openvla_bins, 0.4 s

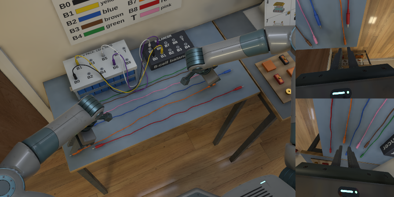R 280 -88 1197, 44 18 88, -47 -79 39, 20. L -287 186 1075, -40 60 69, 49 78 -38, 20. Base. Camera 1101, -3 -45 -89

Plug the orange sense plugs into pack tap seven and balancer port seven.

129 128 128 129 129 127 39 128 129 128 128 128 128 39 128 128 128
